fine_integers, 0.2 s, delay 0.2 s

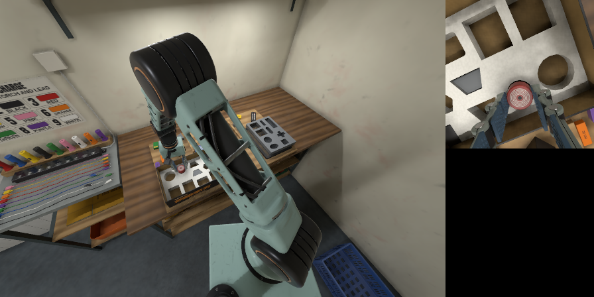R 410 316 77, 0 0 -100, -23 97 0, 38. Base. Camera -4 130 723, 62 -4 -78, -7 -100 0
41036,31642,7730,-3715,31183,-24,3802,0,0,0

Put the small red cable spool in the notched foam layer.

41058,31646,6852,-3713,31182,-17,3063,1,0,0
